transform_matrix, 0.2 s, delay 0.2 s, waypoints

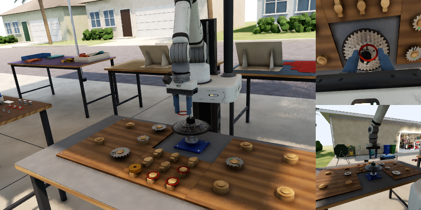R 534 71 159, 1 0 -100, -20 -98 0, 42. Base. Camera 1446 383 514, -86 -40 -32, -39 92 -9
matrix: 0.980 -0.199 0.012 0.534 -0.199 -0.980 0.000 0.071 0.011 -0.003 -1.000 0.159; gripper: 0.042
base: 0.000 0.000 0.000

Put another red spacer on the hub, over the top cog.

matrix: 0.980 -0.197 0.007 0.501 -0.197 -0.980 0.000 0.089 0.007 -0.001 -1.000 0.147; gripper: 0.032
